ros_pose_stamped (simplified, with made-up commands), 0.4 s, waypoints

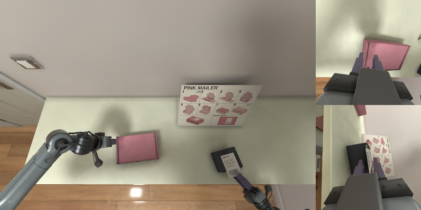R 77 -410 77, 90 42 -7, 6 3 100, 30. L 378 205 145, 12 -26 -96, -12 -96 24, 30. Base. Head -12 68. Camera 216 -12 928, 37 -8 -92, -21 -98 0
right_pose: {position: {x: 0.0773, y: -0.4104, z: 0.0765}, orientation: {x: 0.393, y: 0.617, z: 0.575, w: 0.367}}
right_gripper: {position: 0.0300}
left_pose: {position: {x: 0.3776, y: 0.2048, z: 0.1454}, orientation: {x: 0.988, y: -0.053, z: 0.067, w: 0.126}}
left_gripper: {position: 0.0300}
base: {forward: 0.0000, left: 0.0000, turn_left: 0.000}
head: {pan: -0.208, tilt: 1.179}

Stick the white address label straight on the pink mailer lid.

right_pose: {position: {x: 0.0834, y: -0.4080, z: 0.0762}, orientation: {x: 0.394, y: 0.617, z: 0.574, w: 0.367}}
right_gripper: {position: 0.0000}
left_pose: {position: {x: 0.3770, y: 0.2046, z: 0.1452}, orientation: {x: 0.988, y: -0.053, z: 0.066, w: 0.126}}
base: {forward: -0.0001, left: -0.0002, turn_left: 0.000}
